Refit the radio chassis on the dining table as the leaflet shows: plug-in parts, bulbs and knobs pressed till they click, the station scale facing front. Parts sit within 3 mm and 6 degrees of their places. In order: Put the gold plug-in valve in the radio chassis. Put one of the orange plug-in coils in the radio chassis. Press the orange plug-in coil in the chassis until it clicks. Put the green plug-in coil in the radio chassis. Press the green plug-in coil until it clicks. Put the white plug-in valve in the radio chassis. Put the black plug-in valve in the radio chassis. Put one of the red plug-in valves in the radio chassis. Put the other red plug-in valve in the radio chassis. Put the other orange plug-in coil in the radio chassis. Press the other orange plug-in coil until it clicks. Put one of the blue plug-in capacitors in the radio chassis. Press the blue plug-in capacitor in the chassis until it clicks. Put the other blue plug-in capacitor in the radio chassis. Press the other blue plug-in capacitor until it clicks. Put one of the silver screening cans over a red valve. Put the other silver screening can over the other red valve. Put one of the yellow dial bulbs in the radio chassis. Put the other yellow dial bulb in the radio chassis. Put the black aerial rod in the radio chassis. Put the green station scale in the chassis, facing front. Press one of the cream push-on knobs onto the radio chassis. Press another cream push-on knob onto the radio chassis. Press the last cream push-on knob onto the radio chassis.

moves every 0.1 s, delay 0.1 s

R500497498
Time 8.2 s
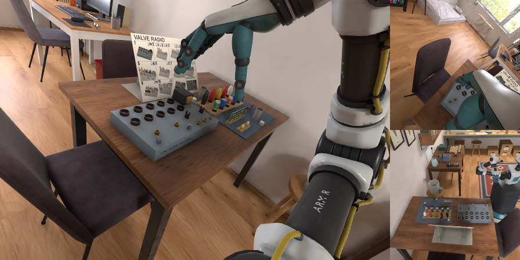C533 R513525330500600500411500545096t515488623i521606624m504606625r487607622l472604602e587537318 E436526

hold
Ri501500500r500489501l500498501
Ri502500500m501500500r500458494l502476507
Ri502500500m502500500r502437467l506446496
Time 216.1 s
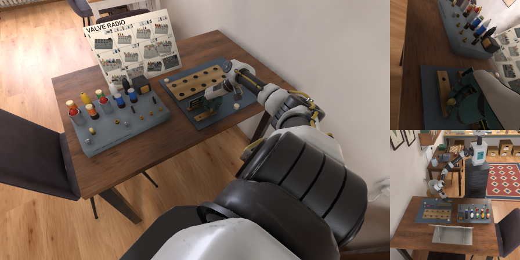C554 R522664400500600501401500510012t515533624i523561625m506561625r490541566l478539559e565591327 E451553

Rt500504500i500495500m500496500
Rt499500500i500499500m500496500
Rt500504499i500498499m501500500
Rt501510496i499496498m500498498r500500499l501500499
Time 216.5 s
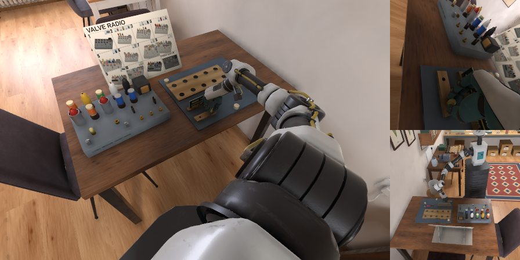C554 R522663400500600501401500510008t515535625i524558626m506558625r490541566l478539559e565591327 E451553

Rt501513496i499495498m500497498r500500497l501500497
Rm500495497
R499495498t501510497i499494498r500500497l501500497
R498483498r500500497
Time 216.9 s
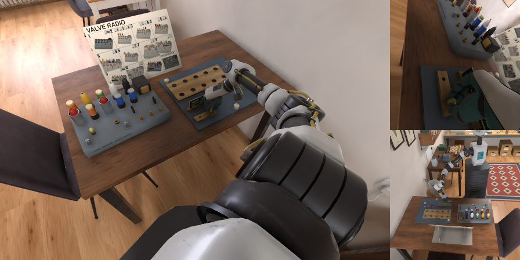C554 R522664400500600501401500510006t515537624i524558625m506558625r490540563l479539557e565591327 E451553

R495471498l501501498
R484469495m499495498r500500497l500500498
R472477491
R458484488r500501497l500500498
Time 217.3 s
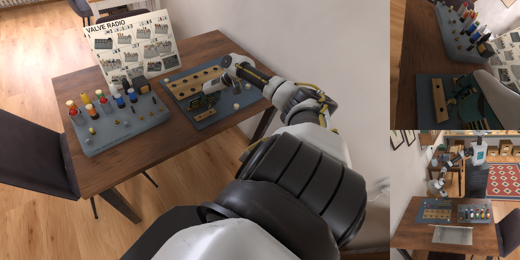C554 R518655399500600501401500510005t515537624i524557625m506558624r490540560l479539554e569585327 E451553

R448487487
R443489486
R443489485t501511496r499501498l500501499
R442489485
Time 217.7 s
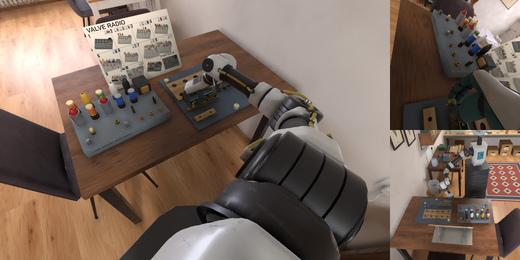C554 R501650395500600500401500510005t515537624i524557625m506558624r490541558l479540552e565592326 E451553

R444489486i499494498m500494498r500501499l500501499
R443489486r500502499l500501499
R443489485i498493498
R444489485t501512496l500501500
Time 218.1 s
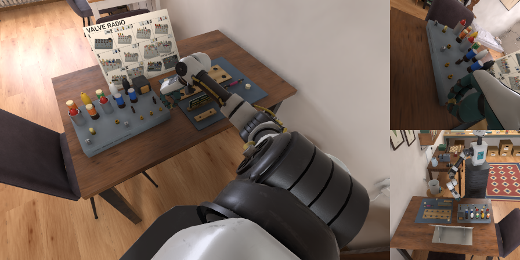C554 R475646389500600500401500510005t515537624i524557625m506558625r490543556l478541551e548605324 E451553

R444490485
R444490485
R444490485
R443490485
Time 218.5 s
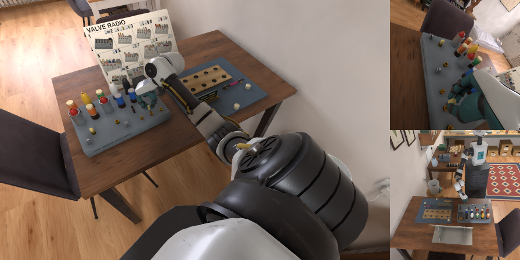C554 R453643383500600500401500510005t515537624i523557625m506558625r490544556l478542551e525612321 E451553

R444491485
R446493486t502514495m500493497
R450494487i499492497
R461501489
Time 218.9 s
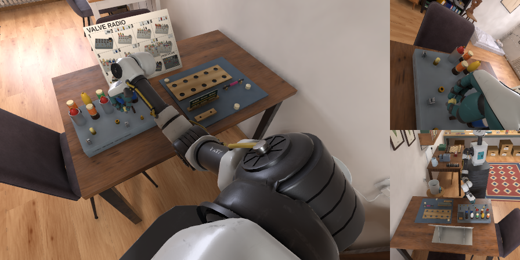C554 R431640378500600500401500510005t515537624i523557625m506558625r490544556l478542551e502611316 E451553

R474509492
R487519495
R495523497
R499517498
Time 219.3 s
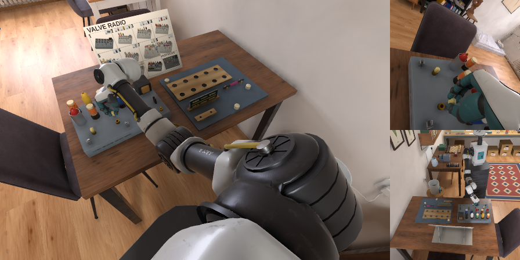C554 R421646376500600500401500510005t516537624i524557625m506558625r490544556l478542551e492608313 E451553

R500506499
hold
hold
hold
R502499499501500502500
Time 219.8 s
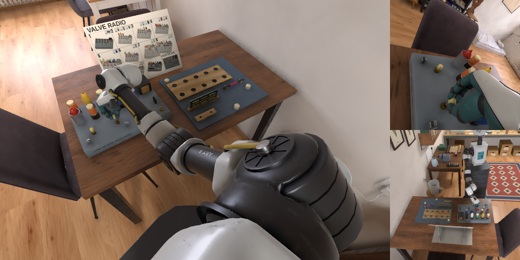C554 R421649376500600501401500510005t516537624i524557625m506558625r490544556l478542551e492609312 E451553

R503499499501500504500
R503500498
R501500499
R500502499
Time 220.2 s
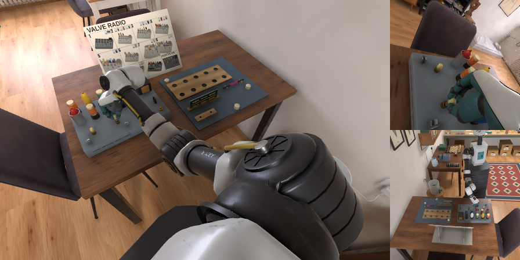C554 R422649376497600501401497510005t516537624i524557625m506558625r490544556l478542551e494611312 E451553

R499503499
R500503498
R500503498
hold
